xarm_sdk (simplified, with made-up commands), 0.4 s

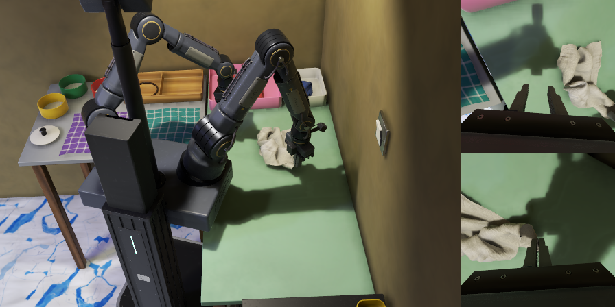R 249 -439 64, 6 6 -100, -67 -74 -9, 2. L 388 -164 127, 2 -13 -99, -5 -99 13, 36. Base. Camera -1072 -673 1368, 69 25 -68, 29 -95 -6
right.set_servo_cartesian([249.4, -438.8, 64.3, -175.0, -0.4, -42.3])
right.set_gripper_position(18)
left.set_servo_cartesian([387.9, -163.6, 126.6, 172.4, -1.4, -2.8])
left.set_gripper_position(276)
base.move(0.0, 0.0, 0.0)

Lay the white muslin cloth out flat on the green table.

right.set_servo_cartesian([240.1, -441.0, 31.5, -175.0, -0.5, -42.3])
right.set_gripper_position(42)
left.set_servo_cartesian([387.8, -163.5, 126.7, 172.4, -1.4, -2.8])
